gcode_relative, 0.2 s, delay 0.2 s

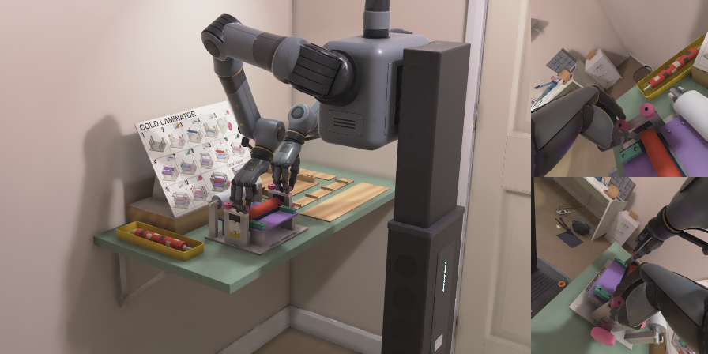R 386 -122 123, 0 0 -100, -2 100 0, 17, tips 17 29 123, 25 62 124, 6 62 124, -14 43 56. L 389 87 124, 0 0 -100, 2 -100 0, 16, tips 18 -30 124, 25 -64 125, 6 -62 124, -14 -43 56. Base. Camera -740 1518 799, 56 -77 -31, -80 -59 0

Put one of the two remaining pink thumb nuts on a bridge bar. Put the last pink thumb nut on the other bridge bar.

T1 G91 G1 X2.0 Y1.2 Z0.1 A0.6 B0.0 C-23.5 S1.9
T2 G91 G1 X-0.9 Y0.7 Z0.1 A0.1 B-0.1 C-23.4 S1.3
